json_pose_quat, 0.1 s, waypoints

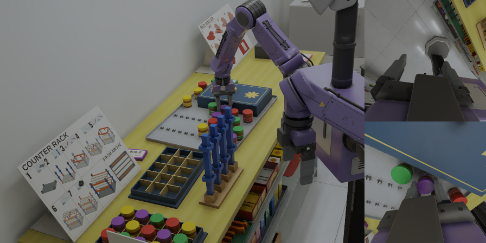R 262 -598 50, 0 0 -100, -99 10 0, 41. L 332 302 347, 0 0 -100, -1 -100 0, 94. Base. Camera 739 1169 1035, -14 -86 -49, -97 21 -11
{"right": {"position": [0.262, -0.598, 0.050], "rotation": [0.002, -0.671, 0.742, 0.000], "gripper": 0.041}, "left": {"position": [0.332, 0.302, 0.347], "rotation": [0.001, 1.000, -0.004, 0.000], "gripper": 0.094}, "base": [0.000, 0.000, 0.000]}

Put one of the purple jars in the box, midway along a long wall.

{"right": {"position": [0.262, -0.598, 0.072], "rotation": [-0.003, -0.672, 0.740, 0.000], "gripper": 0.031}, "left": {"rotation": [0.000, 1.000, 0.000, 0.000]}}
